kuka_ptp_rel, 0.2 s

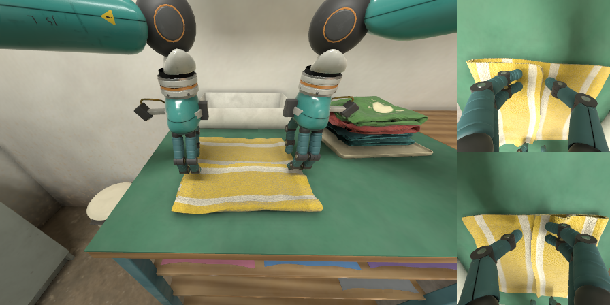R joints 78 49 -79 94 79 -76 -117, 483 -150 44, 7 0 -100, -100 0 -7, 37, tips 0 -27 145, 12 26 146, -12 26 147. L joints 74 38 -69 93 -109 85 69, 469 80 44, 7 0 -100, 100 1 7, 36, tips 0 27 145, 12 -26 146, -12 -26 146. Torso joints 485. Base. Head 0 36. Camera 196 0 258, 81 0 -58, 0 -100 0

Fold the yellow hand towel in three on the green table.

R: PTP_REL {A1 1.06, A2 0.35, A3 0.75, A4 -0.18, A5 1.18, A6 -1.16, A7 -0.58}
R: GRIP(36.2)
L: PTP_REL {A1 1.16, A2 0.32, A3 0.82, A4 -0.17, A5 1.21, A6 1.09, A7 -0.44}
L: GRIP(36.1)
